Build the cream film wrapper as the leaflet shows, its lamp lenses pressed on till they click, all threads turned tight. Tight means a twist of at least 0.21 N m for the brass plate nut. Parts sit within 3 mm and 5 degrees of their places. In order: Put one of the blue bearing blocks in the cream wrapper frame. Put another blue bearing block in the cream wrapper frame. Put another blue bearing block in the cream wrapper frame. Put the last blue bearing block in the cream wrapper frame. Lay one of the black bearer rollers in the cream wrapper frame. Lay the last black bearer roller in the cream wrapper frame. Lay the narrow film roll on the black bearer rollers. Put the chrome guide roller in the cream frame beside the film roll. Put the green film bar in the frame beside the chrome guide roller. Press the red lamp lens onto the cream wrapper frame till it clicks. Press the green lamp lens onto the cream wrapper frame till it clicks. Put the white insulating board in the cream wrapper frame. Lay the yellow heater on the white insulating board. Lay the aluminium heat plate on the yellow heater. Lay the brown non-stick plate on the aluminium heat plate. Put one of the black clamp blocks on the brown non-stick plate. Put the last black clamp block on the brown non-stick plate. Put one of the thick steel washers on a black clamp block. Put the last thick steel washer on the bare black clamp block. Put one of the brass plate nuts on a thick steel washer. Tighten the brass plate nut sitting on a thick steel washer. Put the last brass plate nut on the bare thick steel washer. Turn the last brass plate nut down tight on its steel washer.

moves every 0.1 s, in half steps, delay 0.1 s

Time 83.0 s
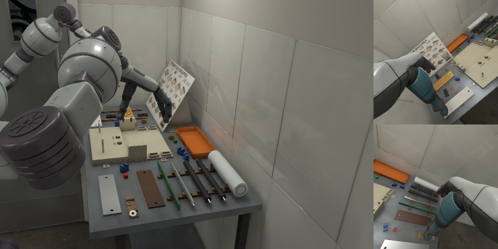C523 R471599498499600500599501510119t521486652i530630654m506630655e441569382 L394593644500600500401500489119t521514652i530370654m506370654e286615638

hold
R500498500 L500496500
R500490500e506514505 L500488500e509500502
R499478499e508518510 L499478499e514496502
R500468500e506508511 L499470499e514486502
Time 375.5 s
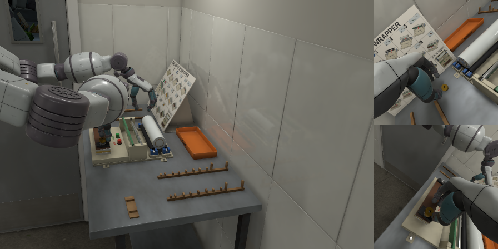C523 R426645553500600500462500592029t516535652i534584654m509585654e434570421 L452647646499600499400499497040t521472653i534412654m509412654e316607632

R449500491500494500500t505496501
R452500514499496502500t507501501
R470500536499496502500t506505500
R493502547500494500500t503508499
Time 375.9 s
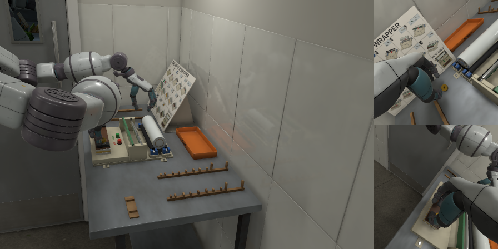C523 R417645552500600500458500591040t522524654i534584654m509585654e433570418 L452646645499600499400499497040t521472653i534412654m509412654e316607632

R520500542500494500500t500508499
R540500526500496500500t496505499
R550500501500496500500e502496508
R545502478500494500500t494497500e501494487
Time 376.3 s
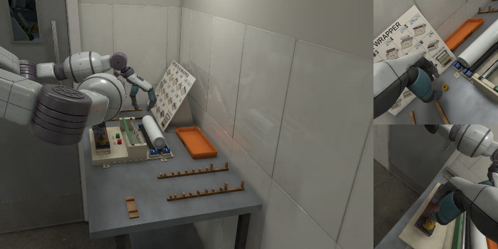C523 R421645559500600499455500589027t526537652i534584654m509585654e434571427 L452646646499600499400499497040t521472653i534412654m509412654e316607632

R527502458500494500500t495493501e497496466
R500502449500494500500t497490502e494498455
R474502457500494500500t501490502e495498460
R455502474500496500500t505494502
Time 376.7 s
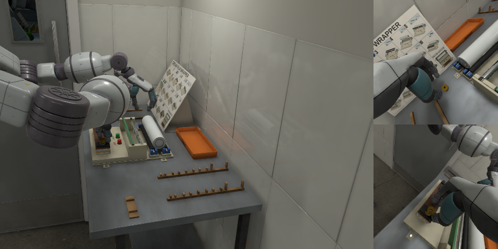C523 R424645551500600500451500587032t515532653i534584654m509585654e433570421 L453647646499600499400499497040t521472653i534412654m509412654e316607632

R451500501500496500500t507499501
R459498527500496500500t506503500
R482498543500494500500t503504500
R505500547500494500500t500506499
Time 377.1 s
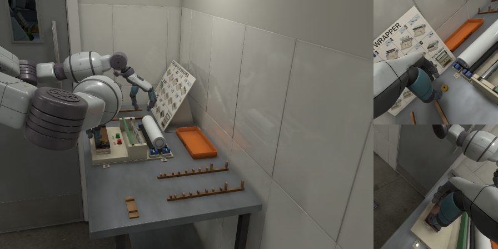C523 R415645553500600500448500585038t524526654i534584654m509585654e433571421 L452646646500600499400499497040t521472653i534412654m509412654e316607632

R533500535500496500500t497505499
R548500517500494500500t494503499e503498523
R548502489500494500500t493499500e501496498
R538502467500496500500t494496501e499498474
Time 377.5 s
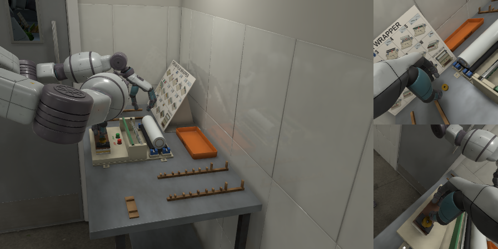C523 R421644559500600500445500583027t524537652i534584654m509585654e434572429 L452647646499600499400499497040t521472653i534412654m509412654e316607632

R515502451500496500500t496493501e496498459
R488502449500494500500t499492501e496498456
R466500464500494500500t504493501e496498467
R450500487500496500500t506497501e498502487
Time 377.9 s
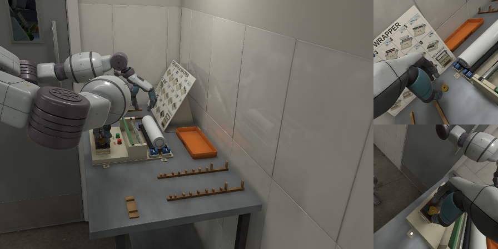C523 R423645550500600500442500581035t515529653i534584654m509585654e433571422 L453647646499600499400499497040t521472653i534412654m509412654e316607632

R452500514499496502500t507502501e501502514
R465500535499494502500t505505500
R494500545500494500500t503508499
R519500543500494500500t499508499
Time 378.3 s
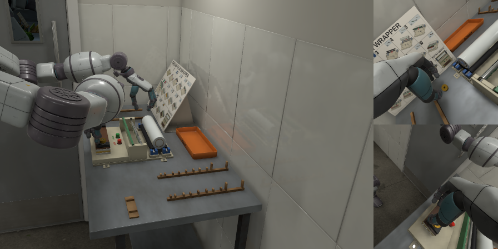C523 R414645553500600500439500579038t525526654i534584654m509585654e433572424 L452646646500600499400499497040t521472653i534412654m509412654e316607632

R540500526500496500500t496506499
R550502506500494500500t494501500
R543502479500494500500t494498500
R527502458500496500500t495494501e499494467
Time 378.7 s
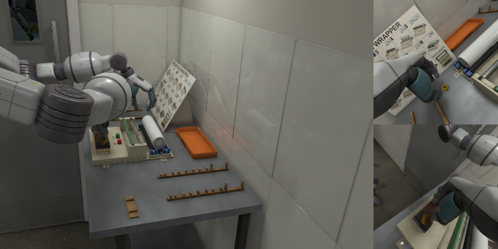C523 R422645558499600500436500576025t523539652i534584654m509585654e434573431 L452647646499600499400499497040t521472653i534412654m509412654e316607632

R501502450500496500500t498492501e497492457
R477502452500494500500t502490502e496496459
R456504472500494500500t505493501
R448504498500496500500t507499501
